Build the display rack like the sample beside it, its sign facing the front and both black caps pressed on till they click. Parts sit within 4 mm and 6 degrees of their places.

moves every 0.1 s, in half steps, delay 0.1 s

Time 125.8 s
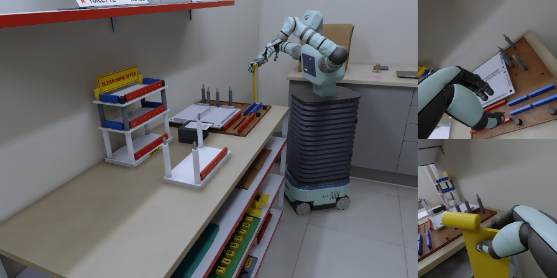C524 R573619808506543410401492490000t513534604i518544605m504545605e637591908 L580581688499600501599501489031t513482604i518439605m503438606e657574649

R492412484498502500500
R486412484
R480412486498502502500
R476410486
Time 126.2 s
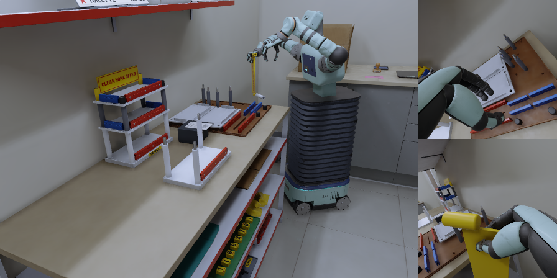C524 R570601804504543410401492491000t513534604i518544605m504545605e635580905 L580581688499600501599501489031t513482604i518439605m503438606e657574649

R476412484498500500500
R472414484
R468416486t509542468e450506477
R468416486e450498473
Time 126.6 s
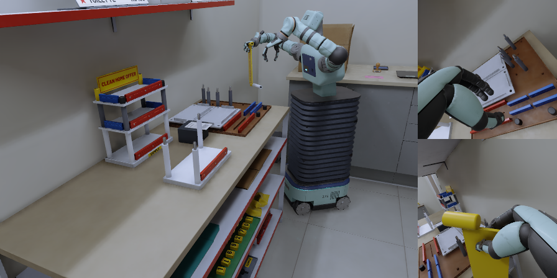C524 R564582800504543410401492491000t513534604i518544605m504545605e628580903 L580581688499600501599501489031t513482604i518439605m503438606e657574649

R468418486
R476434488498498502500
R484454492
R492472498
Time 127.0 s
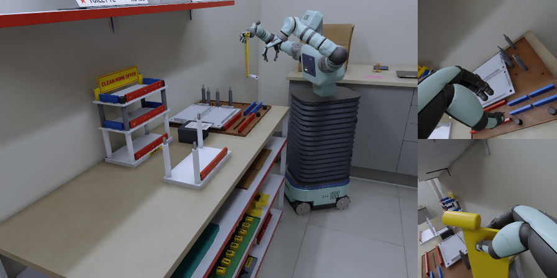C524 R557567797505543410401491490000t513534604i518544605m504544605e617579897 L580581687499600501599501489031t513482604i518439605m503438606e657574649

hold
hold
hold
hold
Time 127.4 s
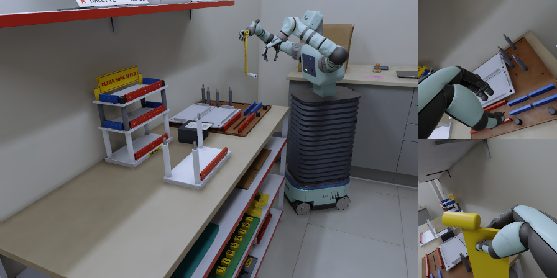C524 R556565797505543410401491490000t513534604i518544605m504544605e615579895 L580581688499600501599501489031t513482604i518439605m503438606e657574649

hold
hold
hold
hold
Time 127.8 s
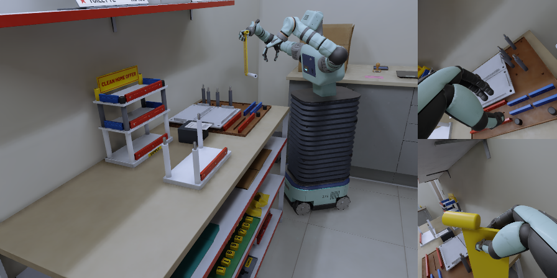C524 R556565797505543410401491490000t513534604i518544605m504544605e616579895 L580581688499600501599501489031t513482604i518439605m503438606e657574649

hold
hold
hold
hold
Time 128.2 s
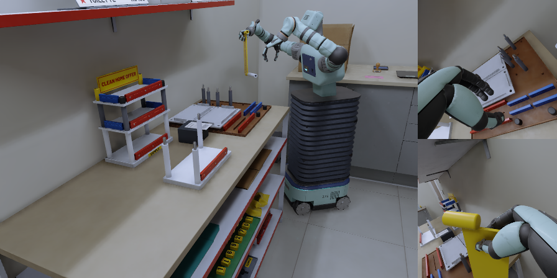C524 R556565797505543410401491490000t513534604i518544605m504544605e616579895 L580581688499600501599501489031t513482604i518439605m503438606e657574649

hold
hold
hold
hold
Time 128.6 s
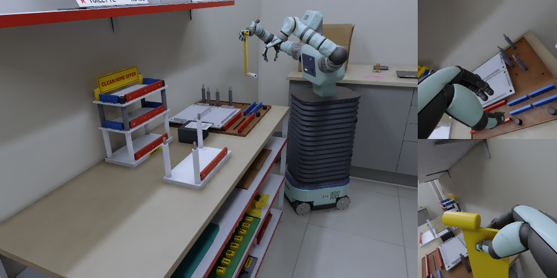C524 R556565797505543410401491490000t513534604i518544605m504544605e616579895 L580581688499600501599501489031t513482604i518439605m503438606e657574649

hold
hold
E502497
E511482
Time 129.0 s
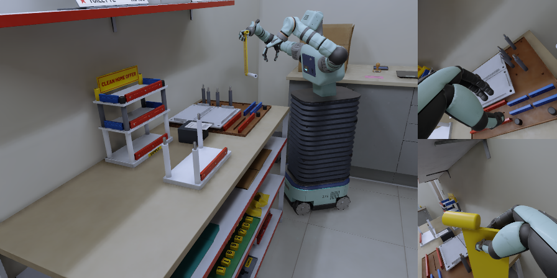C524 R556565797505543410401491490000t513534604i518544605m504544605e616579895 L580581688499600501599501489031t513482604i518439605m503438606e657574649

E525462
E533451
E528459
hold
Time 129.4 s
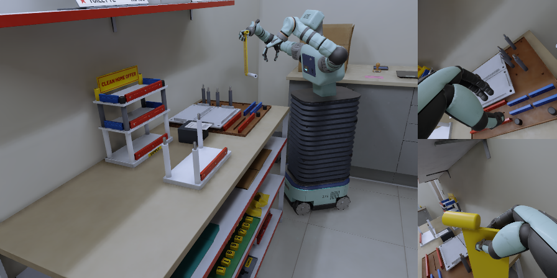C524 R556565797505543410401491490000t513534604i518544605m504544605e616579895 L580581688499600501599501489031t513482604i518439605m503438606e657574649

hold
hold
hold
hold
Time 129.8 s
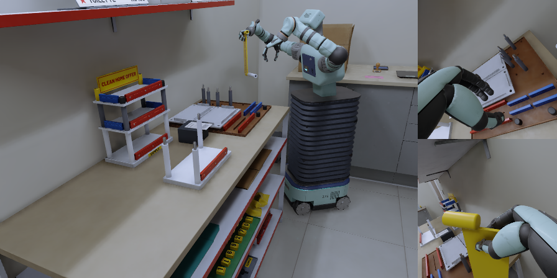C524 R556565797505543410401491490000t513534604i518544605m504544605e616579895 L580581688499600501599501489031t513482604i518439605m503438606e657574649

hold
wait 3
B500504498
B500510495
B501517491
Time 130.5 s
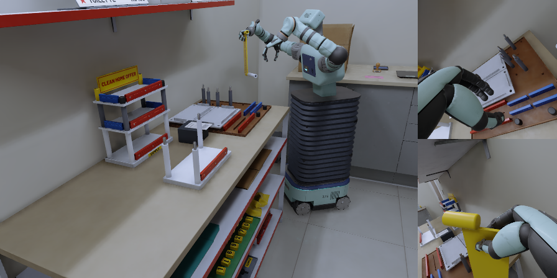C524 R556565797505543410401491491000t513534604i518544605m504544605e616579895 L580581688499600501599501489031t513482604i518439605m503438606e657574649

B501524487
B501531484
B501536481
B502542478
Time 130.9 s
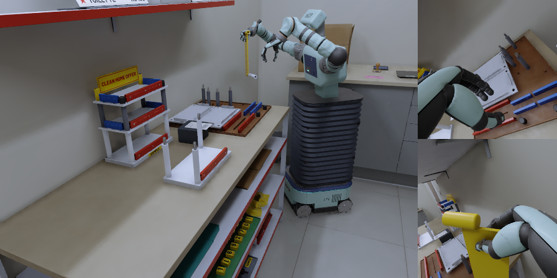C524 R558565792501543410401491494000t513534604i518544605m504544605e621579887 L577581682500600500599501485031t513482604i518439605m503438606e653574640

B502547475
B503552473
B503556470
B503560468
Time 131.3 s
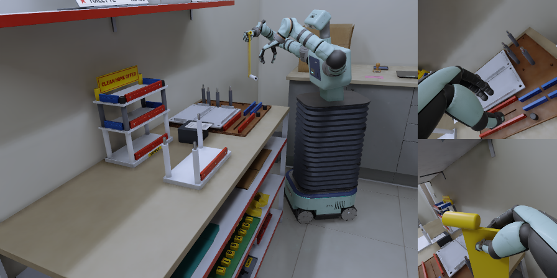C524 R561565782495543410400491502000t513534604i518544605m504544605e631579872 L572581670499600500597501477031t513482604i518439605m503438606e644574622

B503564467
B504566465
B504568464
B504570463
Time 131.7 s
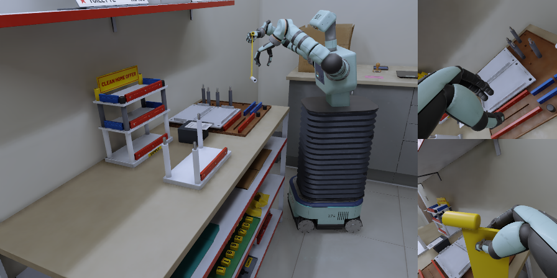C524 R565565766485543411401491512000t513534604i518544605m504544605e643579849 L564581654500600501595501467031t513482604i518439605m503438606e630574600

B504571463
B504571463
B504570463
B504569463
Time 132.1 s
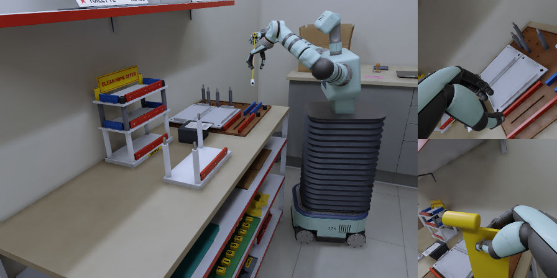C524 R566565749475543413403491523000t513534604i518544605m504544605e654579822 L552581637500600501590501457031t513482604i518439605m503438606e612574576

B504567465
B503564466
B503561467
B503558470
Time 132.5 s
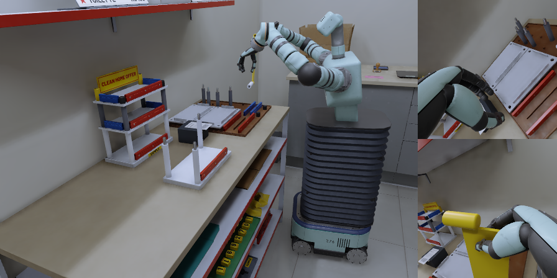C524 R565565732466543417406491534000t513534604i518544605m504544605e661579795 L539581623500600501585501447031t513482604i518439605m503438606e592574556

B503554472
B502549474
R503498503 B502543477
B502538480
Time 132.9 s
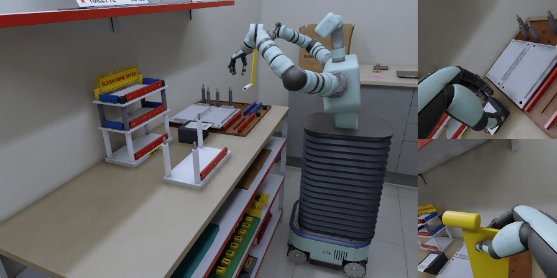C524 R563565719458543420410491542000t513534604i518544605m504544605e664579774 L528581612500600501580501440031t513482604i518439605m503438606e575574541

B501532483
B501526486
B501519490
B500513493
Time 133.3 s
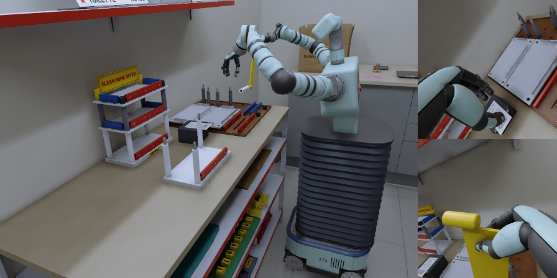C524 R561565711454543422412491547000t513534604i518544605m504544605e666579760 L520581607500600501576501435031t513482604i518439605m503438606e563574533

B500506497
hold
hold
hold
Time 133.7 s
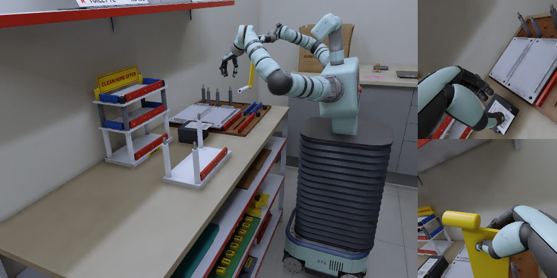C524 R561565709453543423413491548000t513534604i518544605m504544605e666579757 L519581605500600501575501434031t513482604i518439605m503438606e561574531

hold
hold
hold
hold
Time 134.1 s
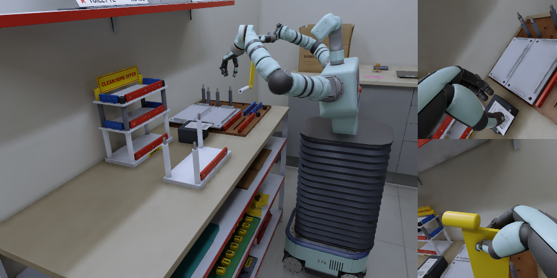C524 R561565710453543423413491548000t513534604i518544605m504544605e666579757 L519581606500600501576501434031t513482604i518439605m503438606e561574531

hold
hold
hold
hold
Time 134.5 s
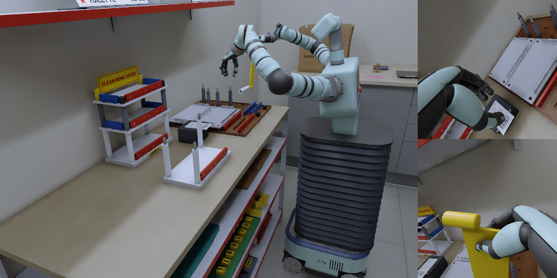C524 R561565710453543423413491548000t513534604i518544605m504544605e666579757 L519581606500600501576501434031t513482604i518439605m503438606e561574531

hold
hold
hold
hold
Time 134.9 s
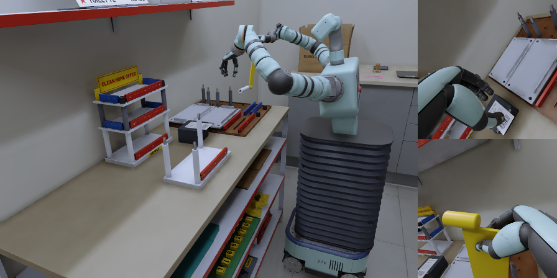C524 R561565710453543423413491548000t513534604i518544605m504544605e666579757 L519581606500600501575501434031t513482604i518439605m503438606e561574531

hold
hold
hold
hold
